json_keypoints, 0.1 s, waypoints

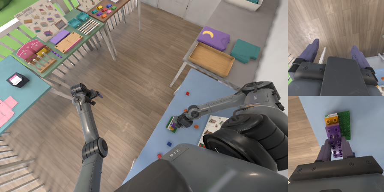R 104 -282 887, -1 0 -100, -91 -41 0, 31. L 607 187 979, 0 0 -100, 0 -100 0, 94. Base. Camera 205 -28 1731, 27 -17 -95, -53 -85 0
{"right": {"points": [104.7, -282.5, 1007.5, 127.0, -272.0, 887.3, 81.0, -292.8, 887.6]}, "left": {"points": [607.0, 187.5, 1099.0, 607.0, 130.5, 979.0, 607.0, 244.5, 979.0]}, "base": [0.0, 0.0, 0.000]}

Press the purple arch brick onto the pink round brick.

{"right": {"points": [104.2, -282.2, 1005.4, 132.9, -269.2, 885.4, 75.1, -295.6, 885.5]}, "left": {"points": [606.6, 188.2, 1100.3, 606.6, 131.2, 980.3, 606.6, 245.2, 980.3]}, "base": [0.1, 0.1, 0.001]}
